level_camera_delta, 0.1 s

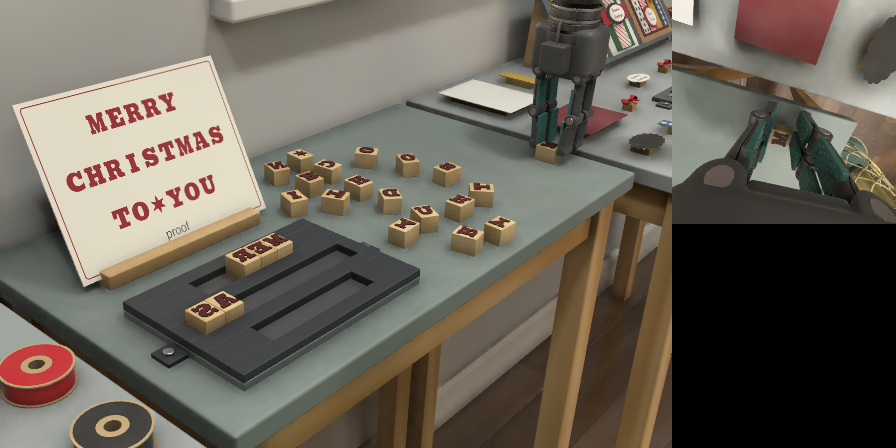R 304 404 1077, 0 100 -1, 75 0 -66, 27. Camera 1195, 1 45 89, 100 -2 0

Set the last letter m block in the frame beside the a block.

R500491500500500500473
